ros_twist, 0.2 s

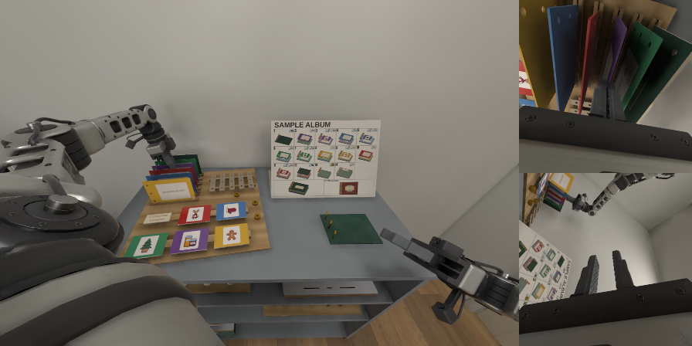R 446 -40 174, -23 93 30, -68 -38 63, 22. L 342 669 108, 12 -12 -99, 70 72 -1, 1. Base. Camera 108 53 503, 63 49 -60, 62 -79 0

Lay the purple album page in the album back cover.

right_twist: {linear: {x: 0.000, y: 0.000, z: 0.000}, angular: {x: 0.00, y: 0.00, z: 0.00}}
right_gripper: {position: 0.022}
left_twist: {linear: {x: 0.004, y: -0.006, z: 0.050}, angular: {x: 0.00, y: 0.00, z: 0.00}}
left_gripper: {position: 0.000}
cmd_vel: {linear: {x: 0.000, y: 0.000}, angular: {z: 0.00}}
